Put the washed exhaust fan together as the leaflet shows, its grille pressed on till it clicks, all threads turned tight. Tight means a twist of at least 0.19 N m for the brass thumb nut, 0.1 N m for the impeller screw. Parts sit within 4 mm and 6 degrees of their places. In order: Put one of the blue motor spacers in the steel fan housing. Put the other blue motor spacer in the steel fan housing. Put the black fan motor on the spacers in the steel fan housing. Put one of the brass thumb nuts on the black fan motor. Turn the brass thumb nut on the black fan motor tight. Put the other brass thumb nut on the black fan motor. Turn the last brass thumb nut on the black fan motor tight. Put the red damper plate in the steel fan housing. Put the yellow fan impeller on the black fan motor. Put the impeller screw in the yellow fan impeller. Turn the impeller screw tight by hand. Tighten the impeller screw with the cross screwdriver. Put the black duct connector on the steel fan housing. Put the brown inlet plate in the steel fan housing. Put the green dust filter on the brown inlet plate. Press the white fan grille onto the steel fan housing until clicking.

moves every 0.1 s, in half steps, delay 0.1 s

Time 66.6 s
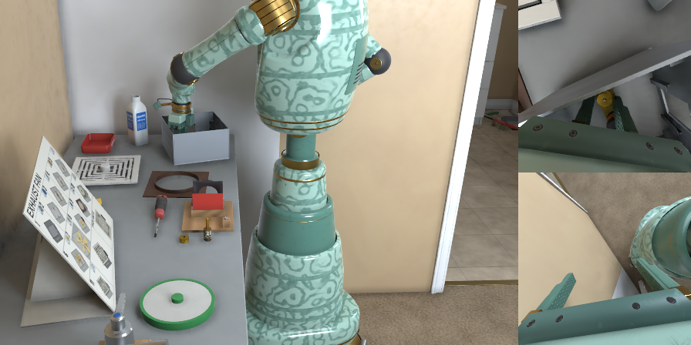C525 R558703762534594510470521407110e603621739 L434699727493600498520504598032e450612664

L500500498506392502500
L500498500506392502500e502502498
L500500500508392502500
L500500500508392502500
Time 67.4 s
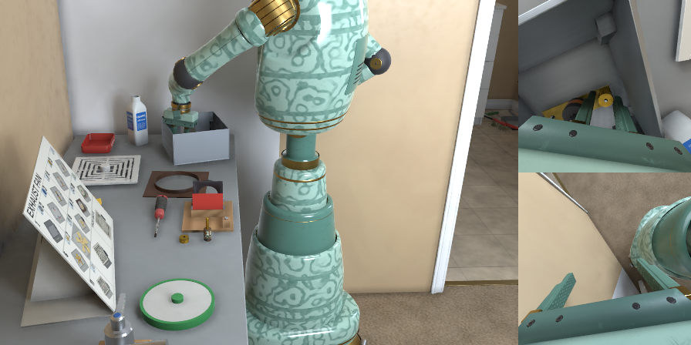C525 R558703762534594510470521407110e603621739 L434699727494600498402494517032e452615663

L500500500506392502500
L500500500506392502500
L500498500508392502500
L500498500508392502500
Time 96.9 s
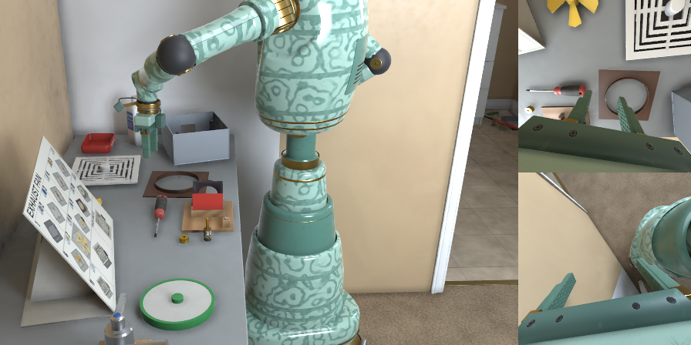C525 R558703762534594510470521407110e603621739 L423673643499600497516503599046e455585588

L520526407500462500500
L534522410500462500500
L544520412500462500500
L552518413500460500500
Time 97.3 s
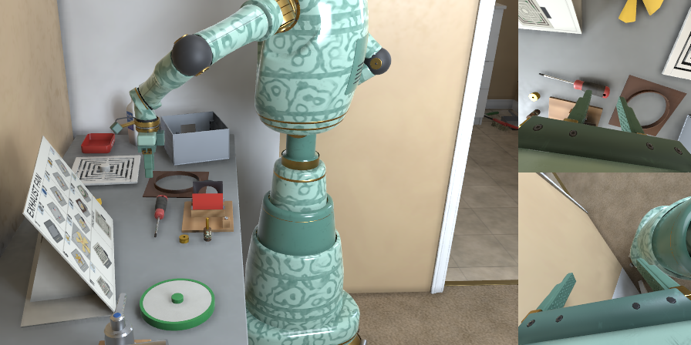C525 R558703762534594510470521407110e603621739 L427679623500600498487502599046e465582579

L554518413502460500500
L554518415502462500500
L554518415500462500500
L556518415500462500500
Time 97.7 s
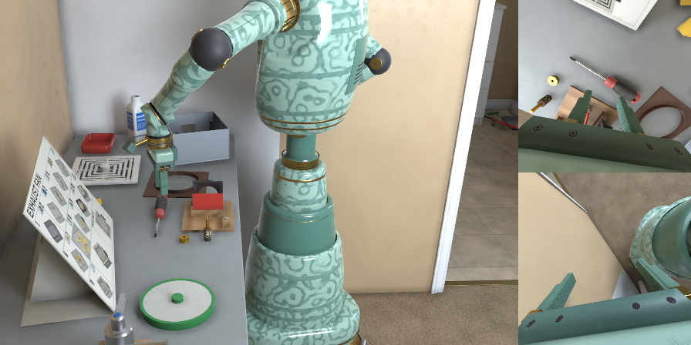C525 R558703762534594510470521407110e603621739 L440684602500600499456501590046e479575570

L556518415502462500500
L550518420502464500500
L545516428500468500500
L534510448500476500500
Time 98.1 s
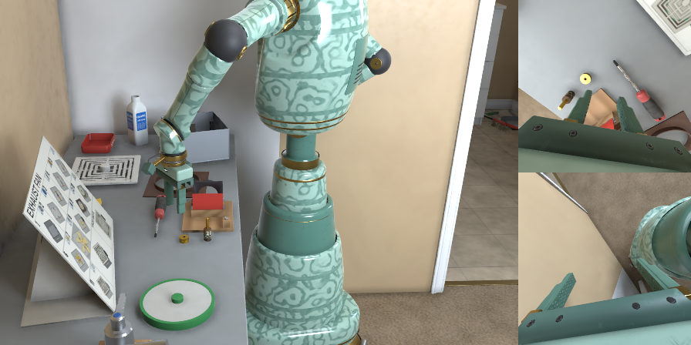C525 R558703762534594510470521407110e603621739 L452688584500600500433500574046e485570567

L521506469500484500500
L509502486
hold
hold
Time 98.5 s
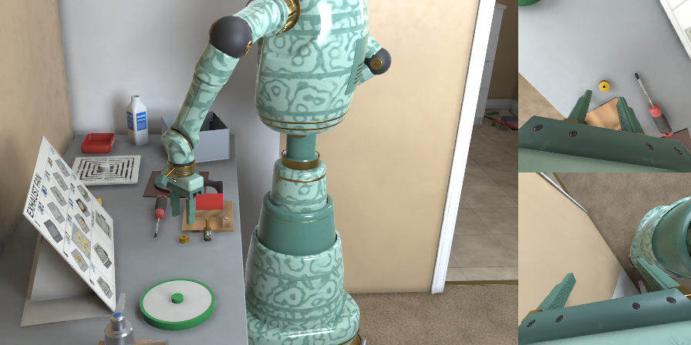C525 R558703762534594510470521407110e603621739 L456689578500600500426500567046e487569567

hold
hold
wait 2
L500508500
L500520500500500500497
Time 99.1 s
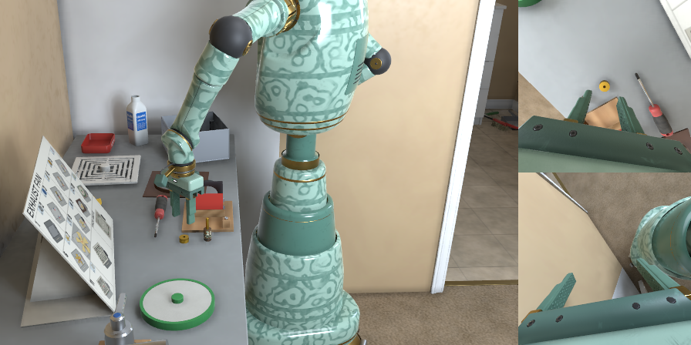C525 R558703762534594510470521407110e603621739 L456689578500600500426500567046e487569567

L502538500
L500552500
L500552498
L500544498
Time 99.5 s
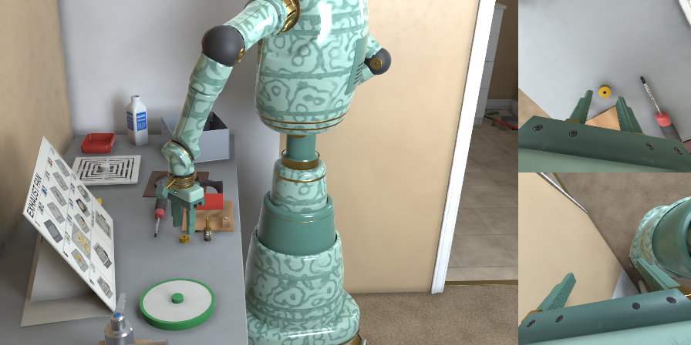C525 R558703762534594510470521407110e603621739 L456699578500600500426500567043e481577569

L500530500
L502516500
L500506500
hold
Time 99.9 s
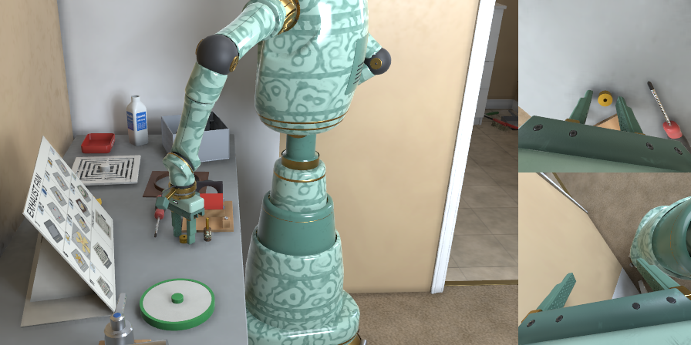C525 R558703762534594510470521407110e603621739 L456704578500600500426500567043e479580571

hold
hold
L500498500500500500470
hold
hold
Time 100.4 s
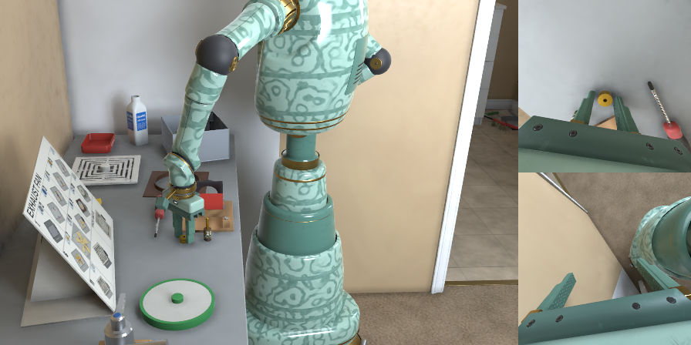C525 R558703762534594510470521407110e603621739 L456704578500600500426500567024e479580571

hold
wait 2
L493468514500492500500
L485434531500484500500
L474420551500476500500
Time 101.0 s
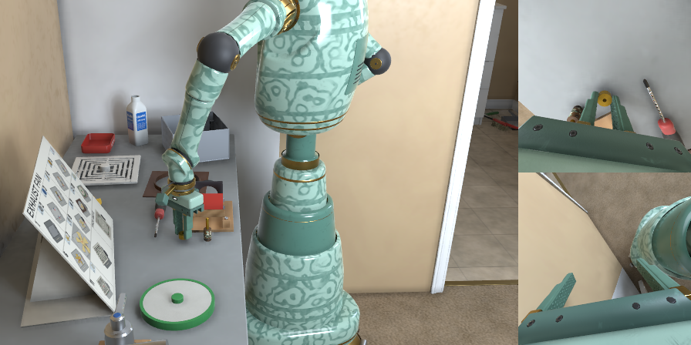C525 R558703762534594510470521407110e603621739 L454699580500600500423500564024e480579570

L465424568500468500500
L460426576500464500500
L460426578502464500500
L462426578502462498500
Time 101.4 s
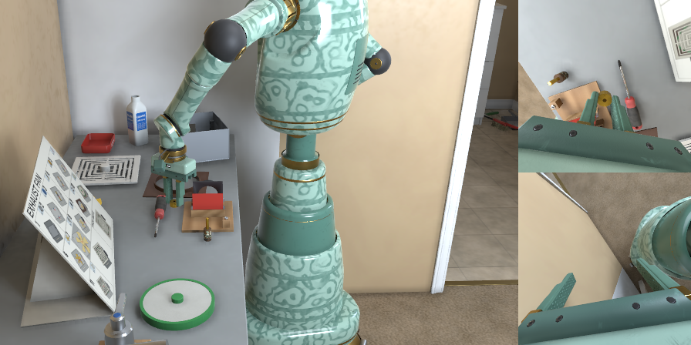C525 R558703762534594510470521407110e603621739 L447683594499600499411500545024e484571568

L462426578500462498500
L460428578500462500500
L460430578502462500500
L460442582502464498500
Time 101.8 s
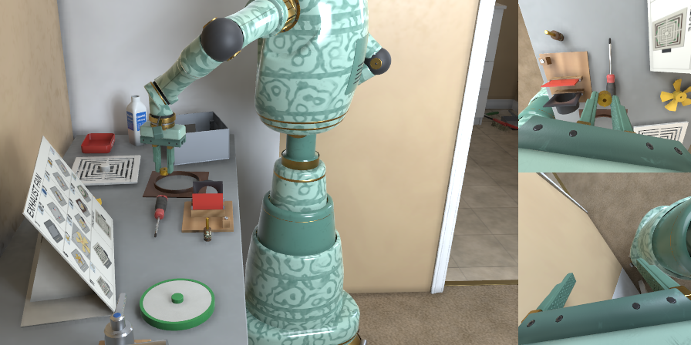C525 R558703762534594510470521407110e603621739 L437666612499600500401499514024e480571569

L458456588500464498500
L457478596500462500500
L457494600500462500500e422538552
L457502602500462500500
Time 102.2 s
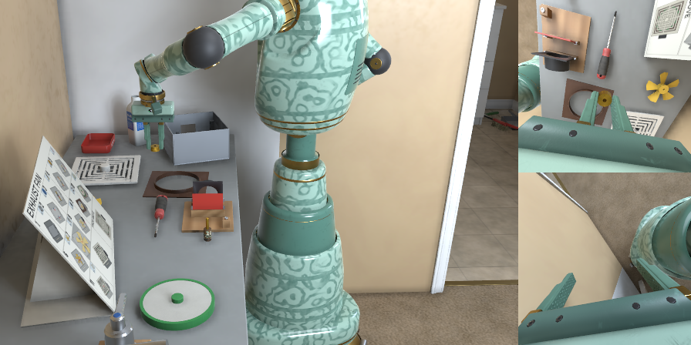C525 R558703762534594510470521407110e603621739 L430660630500600500400500491024e471577574

L459504604500460500500
L475506603502460500500
L493506602502462500500
L515504601500462500500
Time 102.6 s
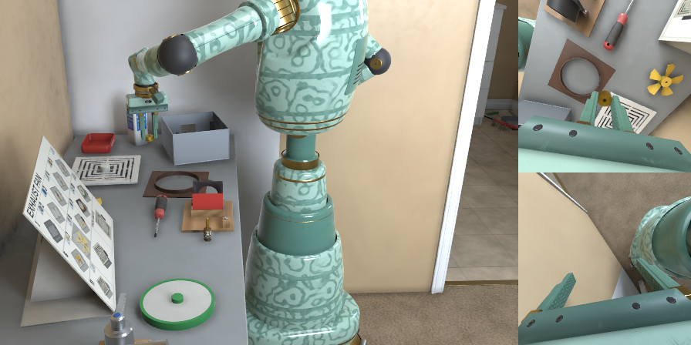C525 R558703762534594510470521407110e603621739 L422661652500600500407500463024e455584588

L535502602500460500500
L545500600502460500500
L549500600502460500500
L549502600500462500500
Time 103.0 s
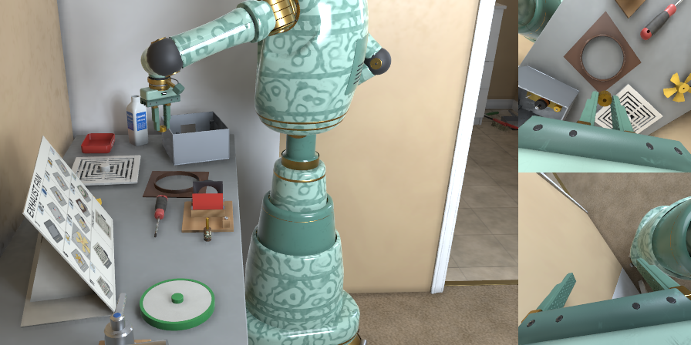C525 R558703762534594510470521407110e603621739 L431662677500600500424500435024e443590607

L549502600500462500500
L549502602502460498500
L549502600502460498500
L547500598500460500500
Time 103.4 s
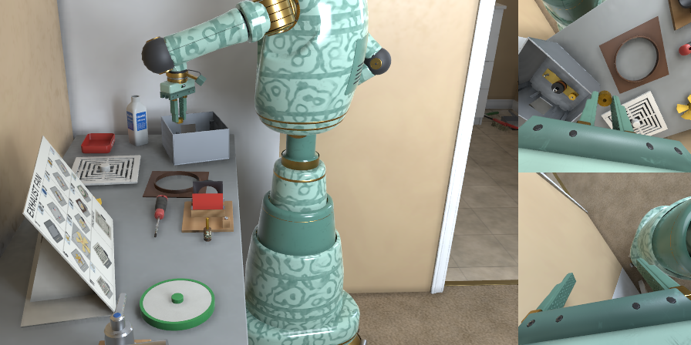C525 R558703762534594510470521407110e603621739 L440662696500600499443500418024e438593622

L547500600500460500500
L549502602502462500500
L549502600502462500500
L547502600502460500500
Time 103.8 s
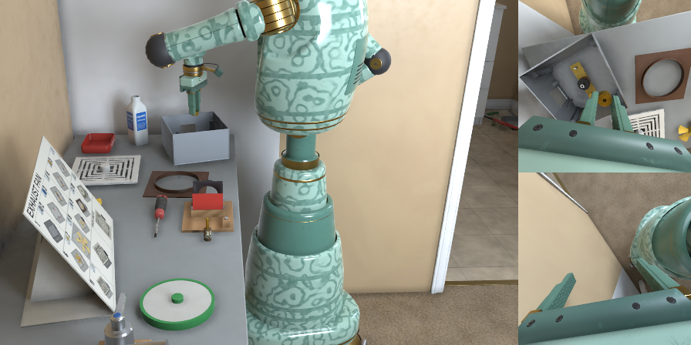C525 R558703762534594510470521407110e603621739 L450663718500600499469499405024e437595645

L547506596500462498500
L535532570500468500500
L524562543502474500500
L513580519504484500500
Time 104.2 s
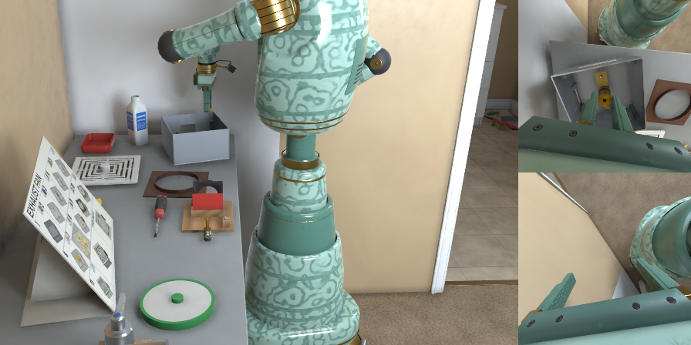C525 R558703762534594510470521407110e603621739 L459668735500600499494499400024e441596666

L502582504
L500580498
L498570496
L498552496
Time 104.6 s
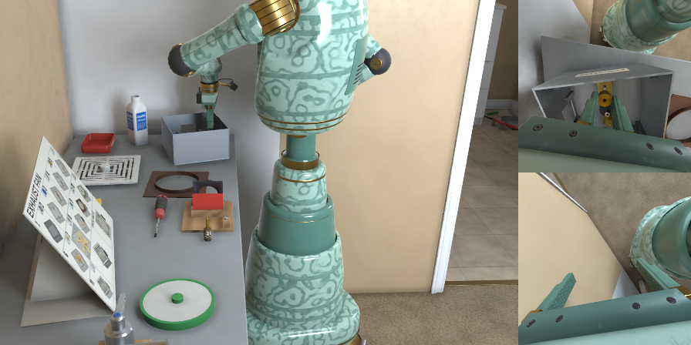C525 R558703762534594510470521407110e603621739 L460685737500600500499500400024e448607669

L500532498
L500514498
hold
hold
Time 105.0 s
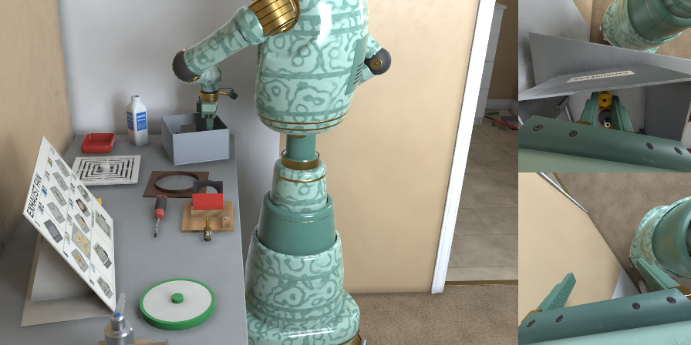C525 R558703762534594510470521407110e603621739 L460691736500600500499500400024e451611669

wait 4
L500502500
L498506502
L498510502
L500510502
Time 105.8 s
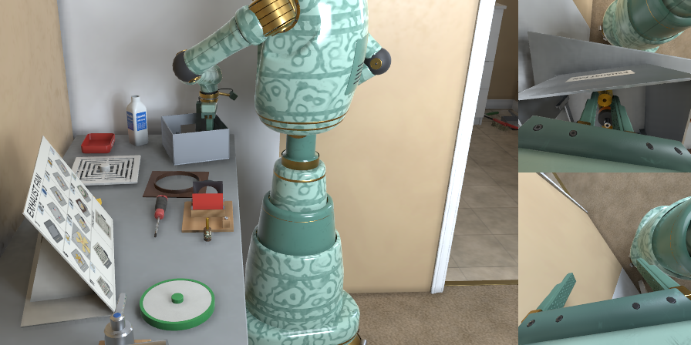C525 R558703762534594510470521407110e603621739 L460692737500600500499500400024e451612669

L500510500
L498510500
L498512500
L500512500
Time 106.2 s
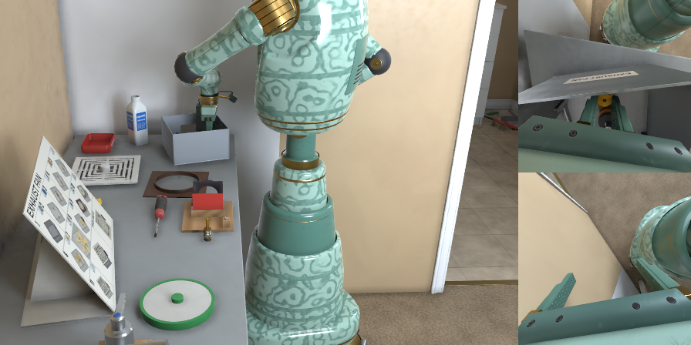C525 R558703762534594510470521407110e603621739 L460694737500600500499500400024e452613669

L502510500
L502510500
L500510500
L500510500
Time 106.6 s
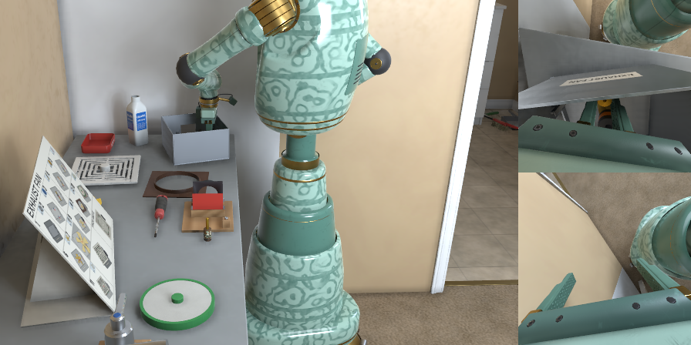C525 R558703762534594510470521407110e603621739 L459697737500600500499500400024e454614670

L500508500
L500506500
hold
hold
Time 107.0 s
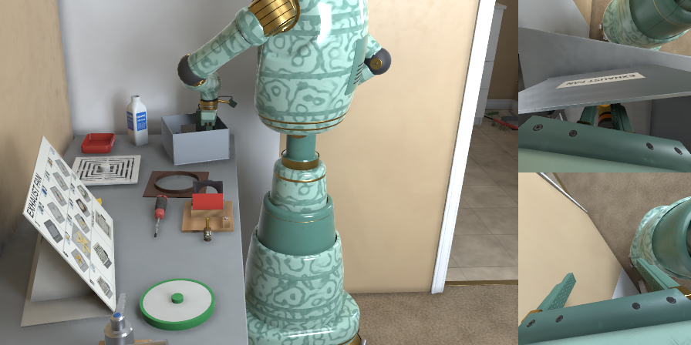C525 R558703762534594510470521407110e603621739 L459698737500600500499500400023e454614670

L500502500500500500510
L500500500500500498509
L500500500502500492500
L500500500503494488500
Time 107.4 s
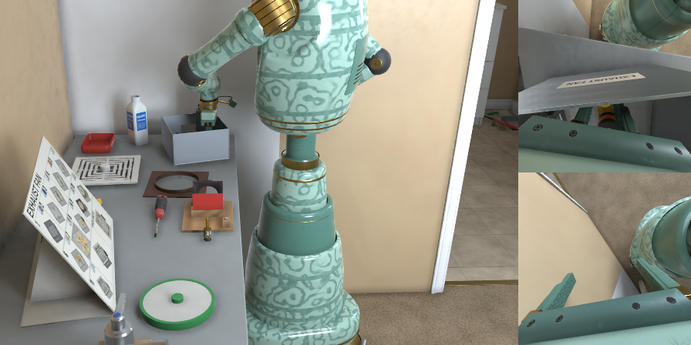C525 R558703762534594510470521407110e603621739 L459698737503600500499500400033e454615670

L500500500504470490500
L500500500500442496500
L500500500496428498500
L500500500494430498500
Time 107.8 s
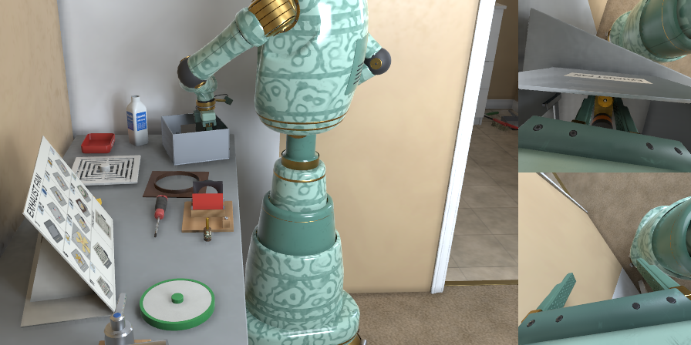C525 R558703762534594510470521407110e603621739 L459699737507600502528500404032e454616669

L500500500496456498500
L500498500500484498500
hold
L500500498500500500489
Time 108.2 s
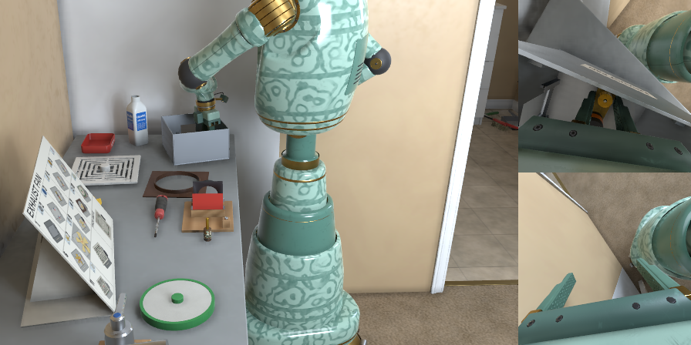C525 R558703762534594510470521407110e603621739 L459698737507600502552498415032e455616668

hold
L500500500
hold
L500500500500500500497
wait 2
L500500500502546502500
L500500500506590504500e496490504
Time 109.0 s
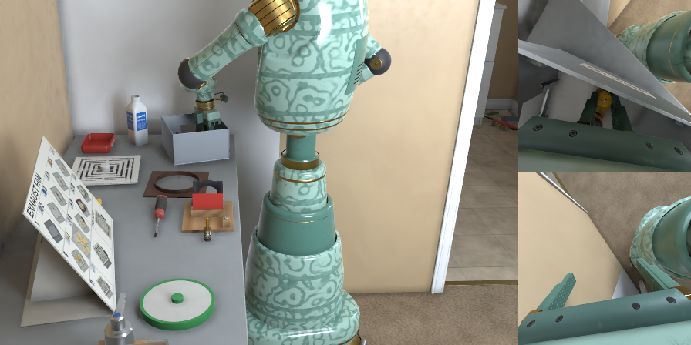C525 R558703762534594510470521407110e603621739 L460698737507600502549498413024e455616668

L500500500508606504500
L500500500508606504500
L500500500508608504500
L500500500508608504500
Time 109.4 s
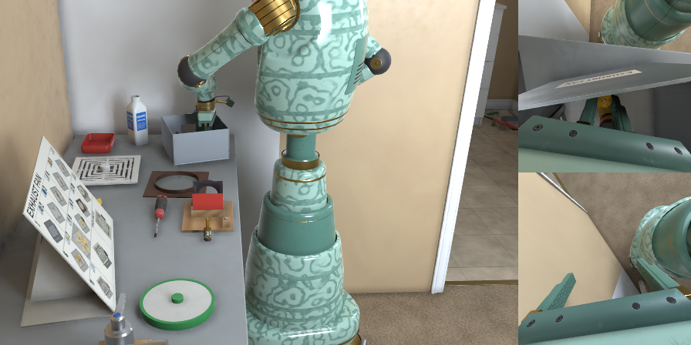C525 R558703762534594510470521407110e603621739 L460699737507600502483503401024e454615669

L500498500508608504500
L500498500508608504500
L500498500508608504500e494492500
L500498500508610502500
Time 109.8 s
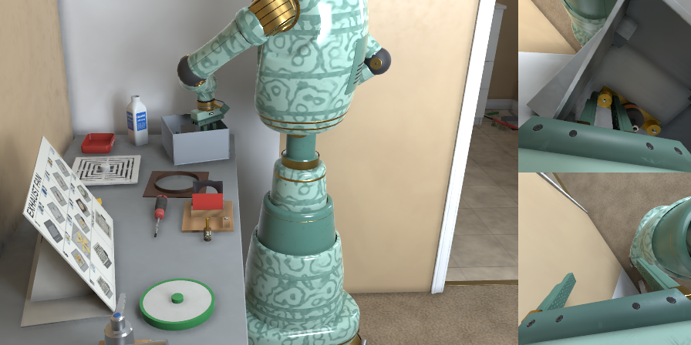C525 R558703762534594510470521407110e603621739 L459699737506600502412506452024e454614670

L500498500508608502500
L500498500508606504500
L500498500508608504500
L500498500508608504500
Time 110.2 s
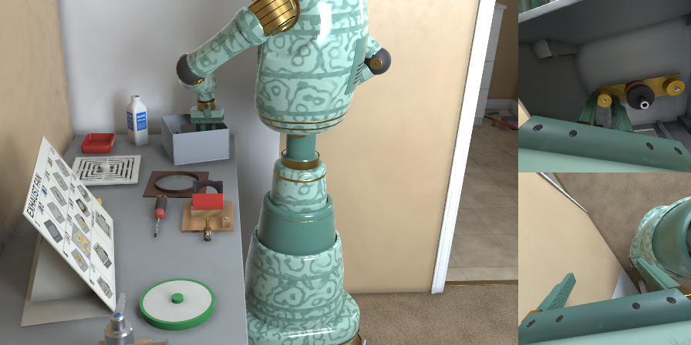C525 R558703762534594510470521407110e603621739 L459699737506600502405505530024e453614670

L500498500508608504500e496492502
L500500500508608504500
L500500500508606504500
L500500500508608504500
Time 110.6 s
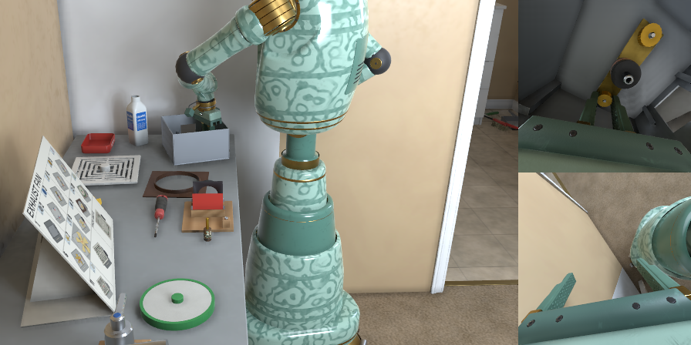C525 R558703762534594510470521407110e603621739 L459699737507600503447501585024e453613670

L500498500508610506500
L500498500508608506500
L500498500510608504500
L500498500510608502500
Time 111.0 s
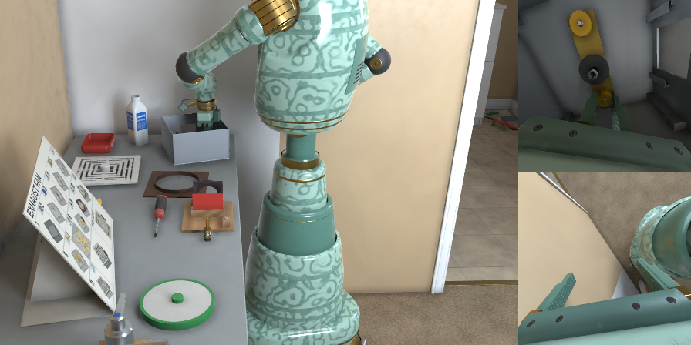C525 R558703762534594510470521407110e603621739 L459699737506600502524497597024e453612670

L500498500508608504500e494494502
L500498500508608504500
L500498500508608504500
L500498500508600502510
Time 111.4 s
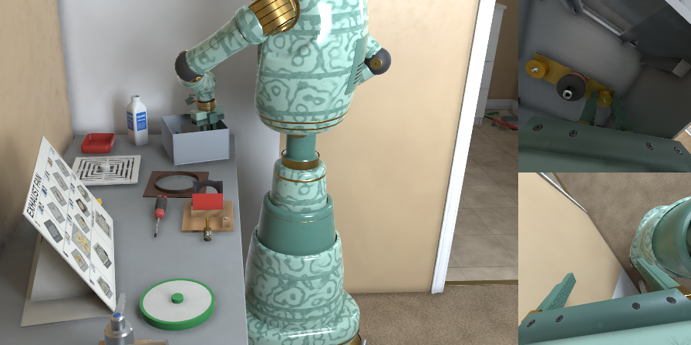C525 R558703762534594510470521407110e603621739 L459699737506600502587493550024e452612671

L500498500506562502508
L500500500502516500500
L500500500498460498500
L502500500494416496500
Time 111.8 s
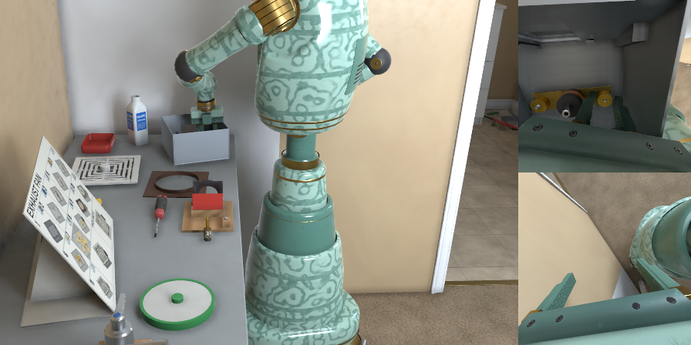C525 R558703762534594510470521407110e603621739 L459698737507600503600493506032e452612670

L500500500492394496500e500498500
L500500500492392496500
L500498500492392496500
L500500500492392496500
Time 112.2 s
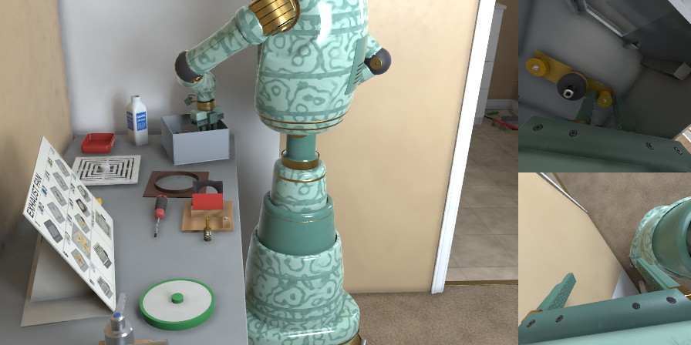C525 R558703762534594510470521407110e603621739 L459699737507600503573493568032e452612670

L500500500492392496500
L500500498492392496500e498498500
L500498498492392496500
L500498500492394498500
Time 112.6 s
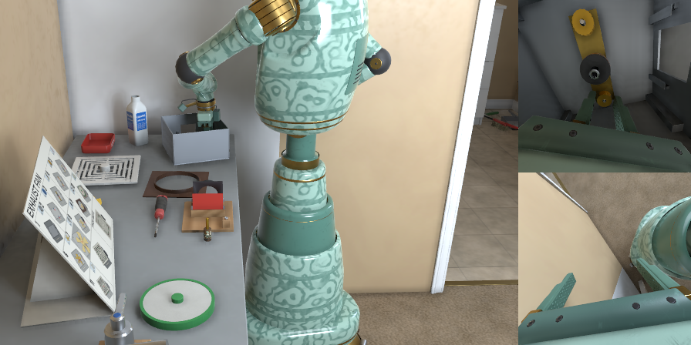C525 R558703762534594510470521407110e603621739 L459699737507600503500497600032e453612670

L502500500492392496500
L502500500494392496500
L500500500494394496500
L500500500492392496500e500498502
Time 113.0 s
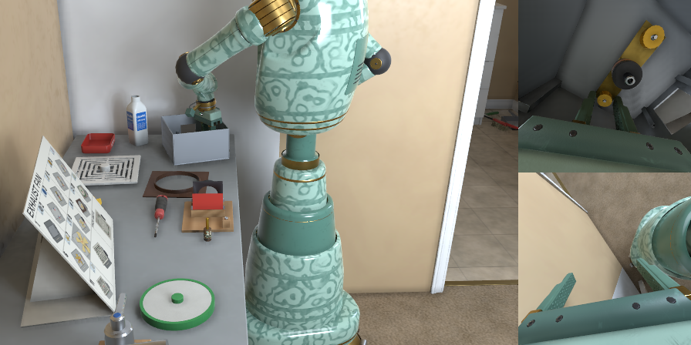C525 R558703762534594510470521407110e603621739 L459699737506600503429503570032e453613669

L500500500492392496500
L500498500492392496500
L500498500492392496500
L500500498492392496500
